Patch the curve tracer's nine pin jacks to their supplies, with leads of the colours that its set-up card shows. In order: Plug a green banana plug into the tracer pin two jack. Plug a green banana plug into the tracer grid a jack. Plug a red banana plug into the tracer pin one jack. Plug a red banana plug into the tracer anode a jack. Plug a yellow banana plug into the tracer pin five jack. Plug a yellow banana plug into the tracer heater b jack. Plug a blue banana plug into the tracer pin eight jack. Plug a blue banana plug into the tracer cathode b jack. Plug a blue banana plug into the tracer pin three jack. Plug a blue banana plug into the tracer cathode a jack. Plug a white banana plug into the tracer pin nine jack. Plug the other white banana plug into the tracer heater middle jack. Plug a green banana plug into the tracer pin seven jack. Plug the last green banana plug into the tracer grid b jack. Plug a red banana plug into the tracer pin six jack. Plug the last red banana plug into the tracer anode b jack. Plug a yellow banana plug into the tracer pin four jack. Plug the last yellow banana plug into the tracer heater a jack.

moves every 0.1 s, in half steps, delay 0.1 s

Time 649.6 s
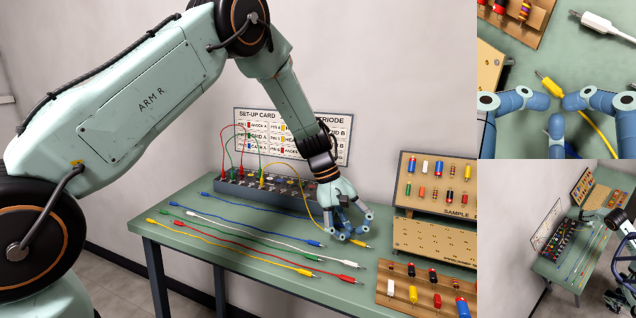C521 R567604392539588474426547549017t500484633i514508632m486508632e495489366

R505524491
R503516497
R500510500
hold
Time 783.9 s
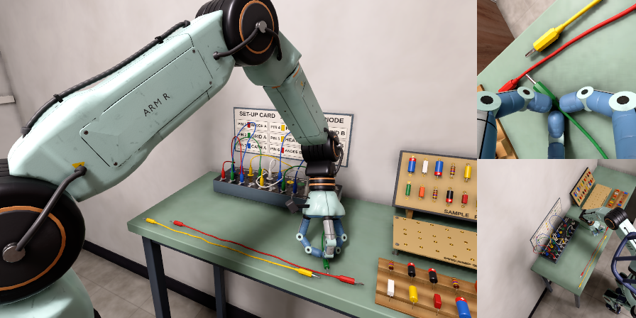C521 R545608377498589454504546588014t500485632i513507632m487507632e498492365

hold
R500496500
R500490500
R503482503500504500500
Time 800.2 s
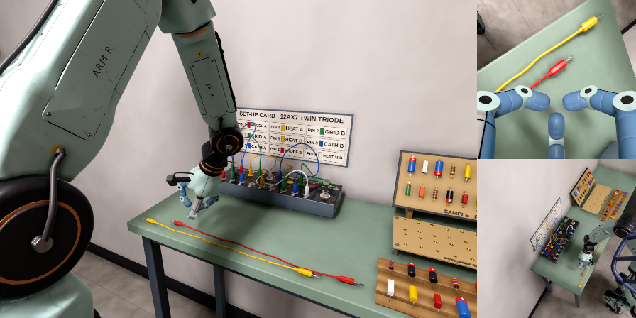C521 R463598414459588523503476597017t500484632i514508633m486508632e469467360

R492520497
hold
R500500500
hold
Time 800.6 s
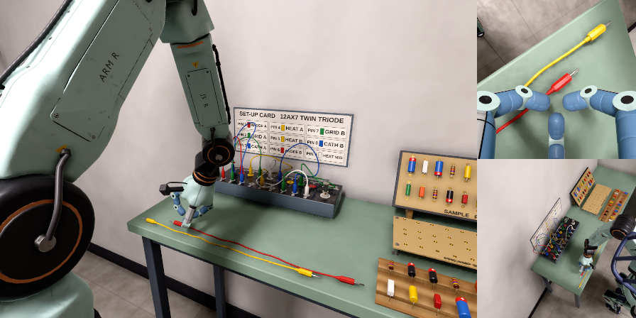C521 R460603413459588523503477597017t500484632i514508633m486508632e470469364

R499500502
R493506502502506501500
R485514501500512500500
R485522501500514500500
R487526502500512500500
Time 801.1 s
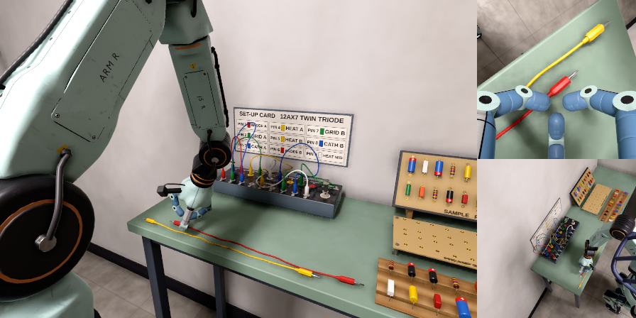C521 R458604413460588525507476597017t500484632i514508633m486508632e470470364

R493524502500508500500
R497516501
R500508500
R500508500
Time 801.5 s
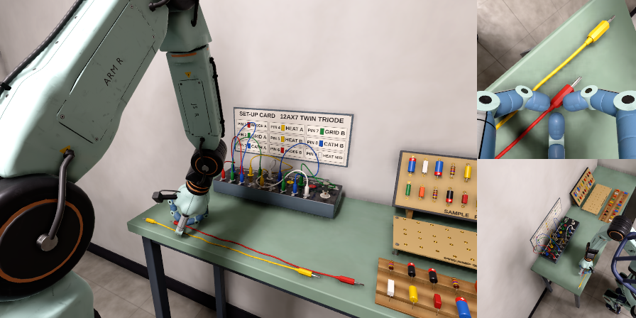C521 R456608414461588527514476596016t500484632i515508632m487508632e470472367

Rm499500501
hold
Rt500499502i498501502
Rt500504502i496499502m503497501
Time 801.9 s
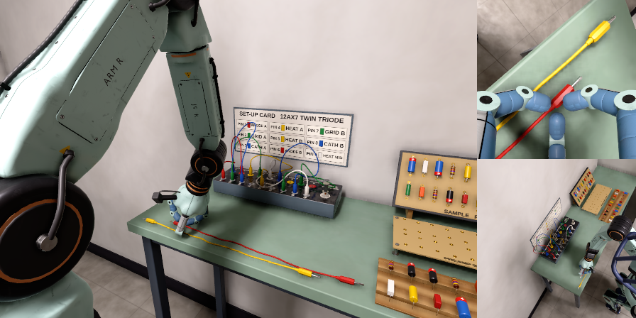C521 R456608413461588527513476596016t500485632i515508632m487508632e470472367

Rt500504501i496499501
Rt500505500m504497500
Rt500500499i496498501m505497500
Rm505497500
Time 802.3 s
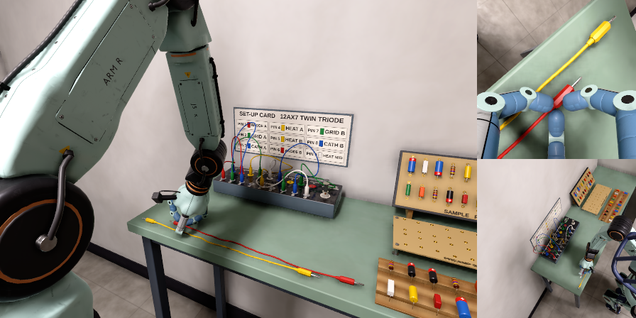C521 R456608413461588527513476596011t500488633i515508632m490506633e470472367

Rm505497500
Rt500502499i497499499m503499498
Rt500506496i492497495m507496493
Rt500510494i487494492m512493489
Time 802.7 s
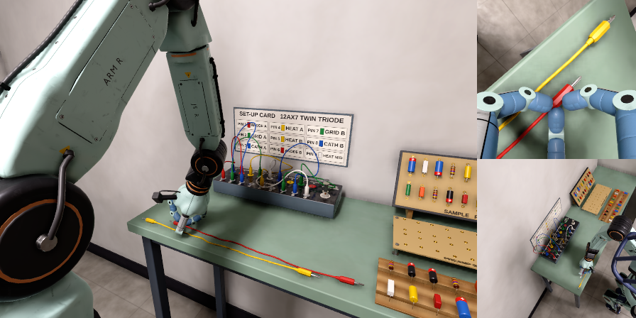C521 R456608413461588527514476596009t500487632i515507632m493504633e470472367

Rt500511494i487494493m513492489
Ri492496496m512492489
Ri493497497m512491489
Rt500509495
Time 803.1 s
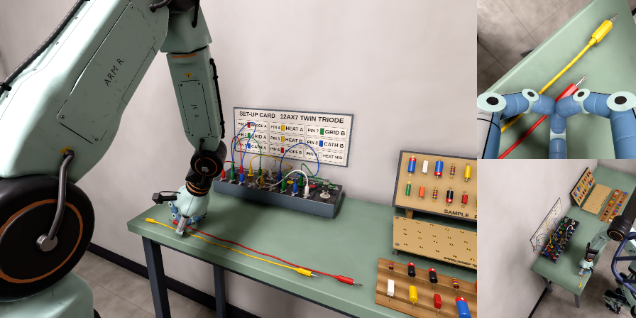C521 R456609413461588527513476596001t500491631i508503627m495506632e470472367

R501496503i493498497m512490489
R501488503
R499480502t500507495i494499497m511490490
R500472500t500506496i495499499m509491492
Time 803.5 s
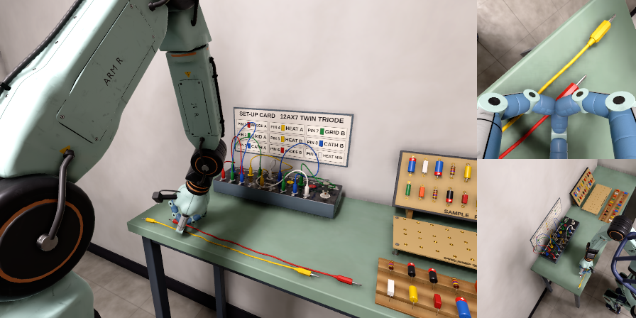C521 R457608414461588527513476596000t500491632i508502628m495506633e470471367

R500468500
R500468500
R500480500t500507496m510491491
hold
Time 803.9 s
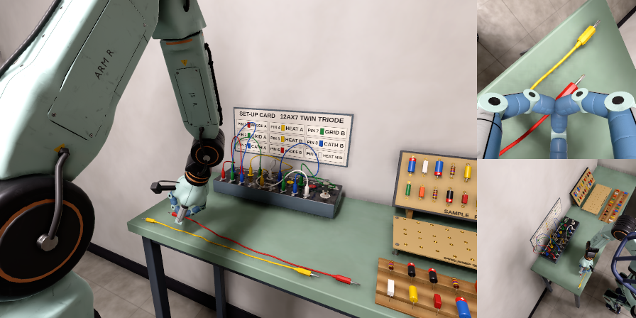C521 R456600414461588527513476596000t500491632i508502629m495506634e467466361

hold
R502498501
R513480505500498494500
R526460510498494487500
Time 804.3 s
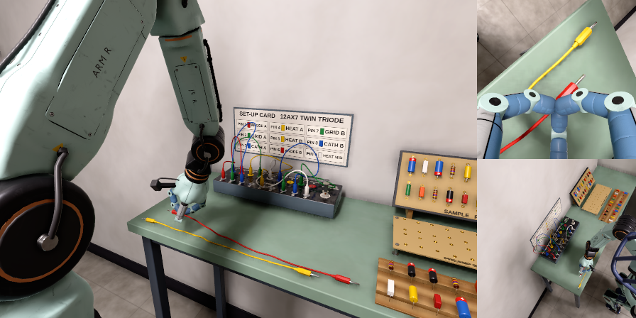C521 R457600414461588527513476596000t500491632i508502629m495506634e467466361

R539442514496488471500
R548436520494484457500
R551440525496480452500t500508494i493498496m512490489
R549450524495480449500t500509494i492497495m513489488
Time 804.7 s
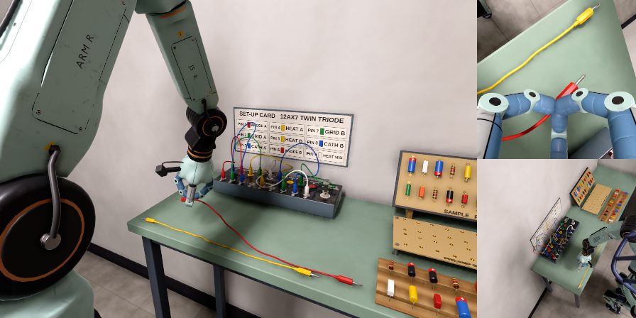C521 R467587417482596522498477597000t500491632i508502629m495506634e460458351

R544458525496480447500t500510493i491497494m514488486
R541462523496480447500
R537468522496480447500
R535470521496480447500
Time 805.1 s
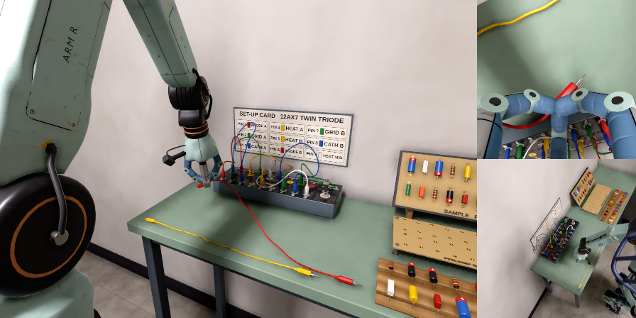C521 R477578422516597519476485596000t500492632i507502629m495506634e455456349

R534472523496480447500
R532476522496482447500
R531478520494482447500
R531480520494480447500
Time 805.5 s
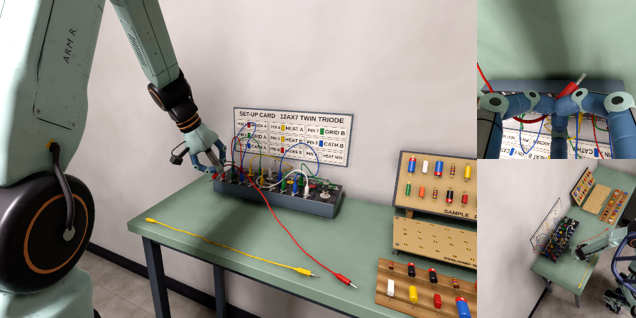C521 R484573426545587521461498592000t500492632i507502629m495506634e452457351

R533482520496480447500
R537484520496480447500
R546484521496480447500
R555486524496482452500
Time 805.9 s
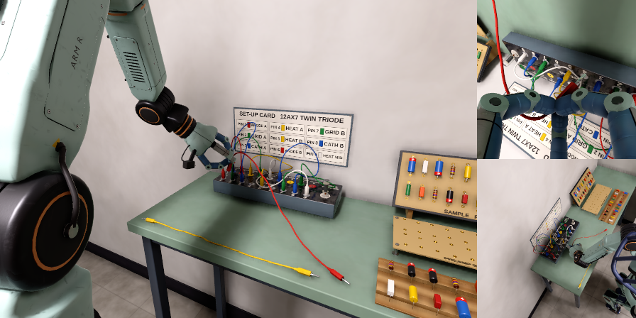C521 R494567432574561528451521584000t500492632i507502629m495506634e451462361

R575490529497486467500
R595496532498492482500
R592514527
R574530520499500497500
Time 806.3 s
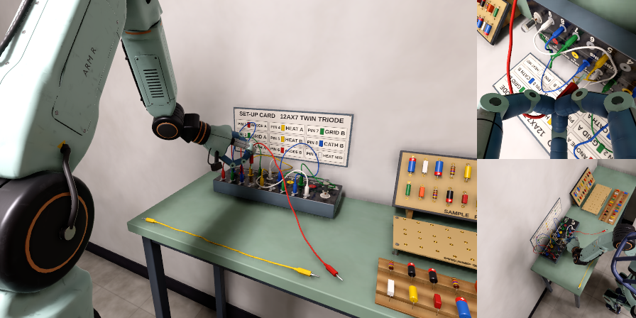C521 R512565439583545534449533580000t500492632i507502629m495506634e457467367

R542538513
R515538505
R503524499t500509494i492498495m512489488
Rt500507495i494499497m510490490
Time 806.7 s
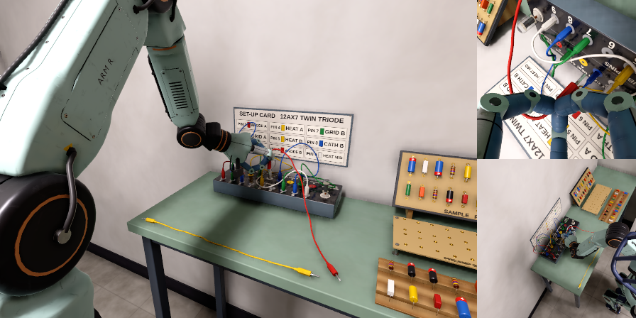C521 R519572441583545533450533580000t500492632i507502629m495506634e460472372

hold
hold
hold
hold
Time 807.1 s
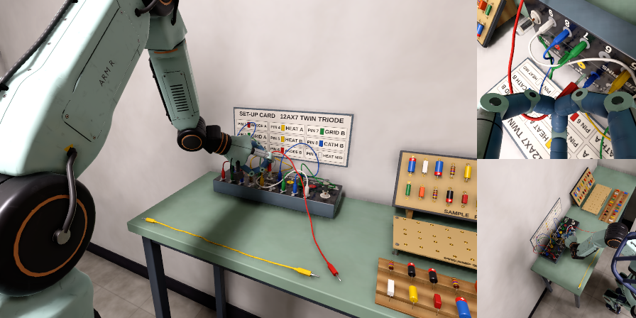C521 R519573441583545533450533580000t500492632i507502629m495506634e460472372

hold
R505510510502500501500
R510522520
R514530526501502503500
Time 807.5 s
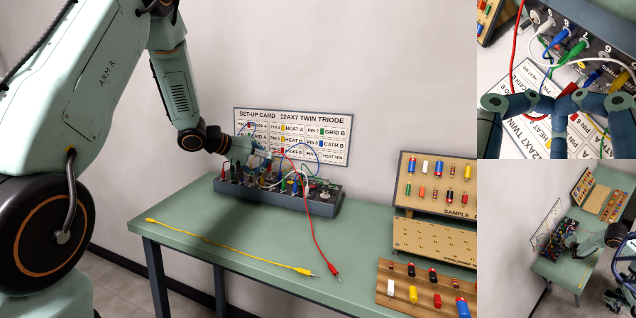C521 R520573442583545534450533580000t500492632i507502629m495506634e461473373

R512532526
R507534515
R502532505
R500522500
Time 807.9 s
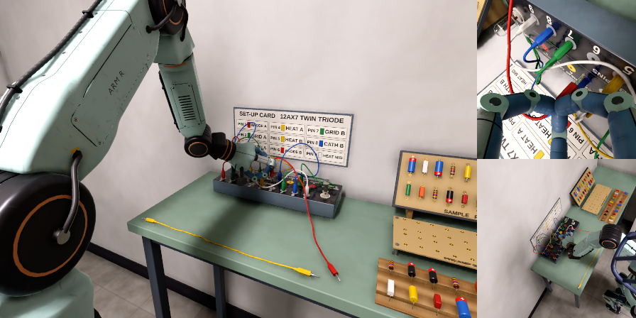C521 R522581447583546533450532581000t500492632i507502629m495506634e463479378

R501512498
R499506485
R500502470
R500500466
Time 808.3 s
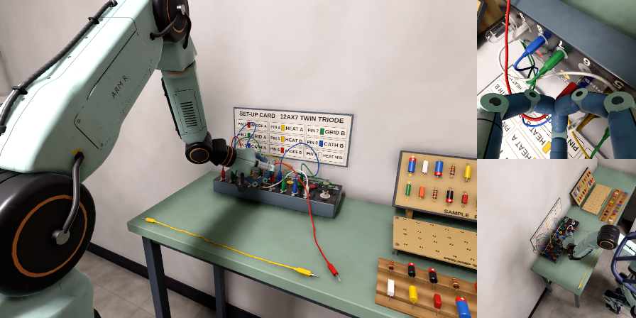C521 R522584445583546533450532581000t500492632i507502629m495506634e463481380

R500500466
R500500466
R500498470
R500498494
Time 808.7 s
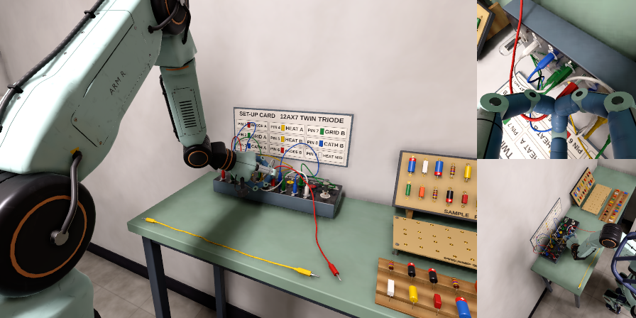C521 R522584438582546533450532581000t500492632i507502629m495506634e464478377

R501498520
R500498536
R500496540
R500494534
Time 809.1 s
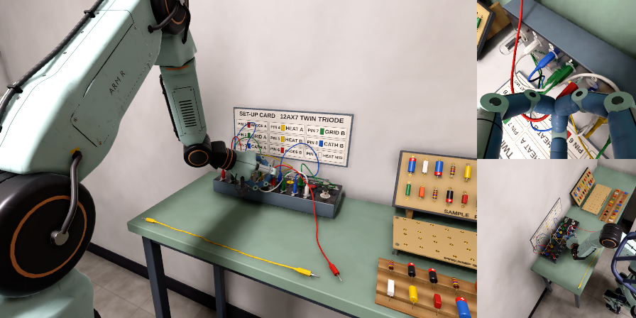C521 R522584441583546533450532581000t500492632i507502629m495506634e463480378

R501494526
R502498513
hold
hold
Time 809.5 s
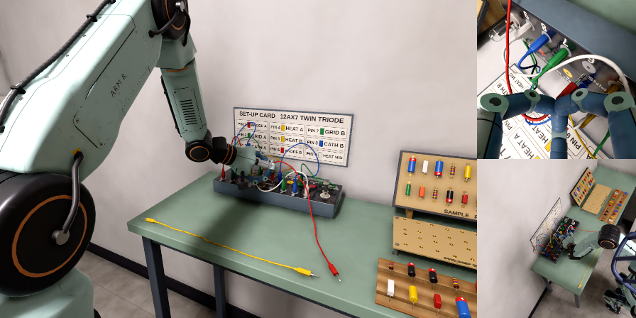C521 R522583446583546533450532581000t500492632i507502629m495506634e463480379

hold
hold
hold
R498500495
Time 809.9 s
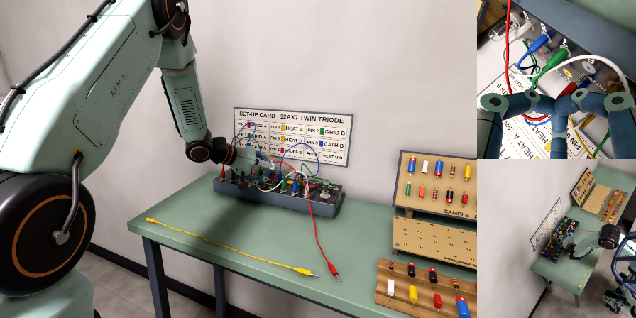C521 R522583446583546533450532581000t500492632i507502629m495506634e463480379

R495502492
R491504488
R493504489499500502500
R501504498
